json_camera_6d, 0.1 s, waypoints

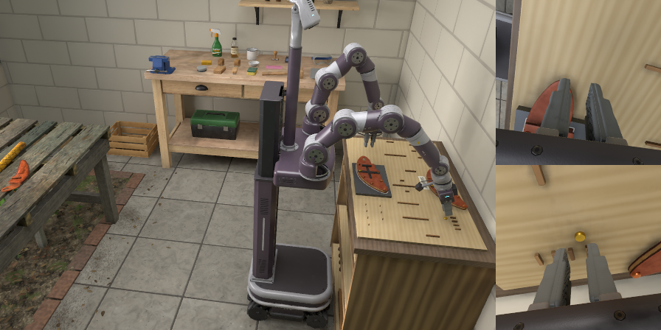R 813 185 1676, 36 82 45, 14 -53 84, 22. L 613 -106 2085, 0 85 53, 100 3 -4, 21. Base. Camera 1097, 1 -85 -53
{"right": {"position": [0.813, 0.185, 1.676], "rotation": [-0.924, 0.235, 0.303, 0.142, -0.525, 0.839], "gripper": 0.022}, "left": {"position": [0.613, -0.106, 2.085], "rotation": [0.049, -0.529, 0.847, 0.999, 0.027, -0.041], "gripper": 0.021}, "base": [0.000, 0.000, 0.000]}

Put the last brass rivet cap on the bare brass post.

{"right": {"position": [0.818, 0.193, 1.681], "rotation": [-0.923, 0.236, 0.303, 0.141, -0.525, 0.839], "gripper": 0.022}, "left": {"position": [0.613, -0.106, 2.086], "rotation": [0.036, -0.527, 0.849, 0.999, 0.020, -0.030], "gripper": 0.021}, "base": [0.000, 0.000, 0.000]}
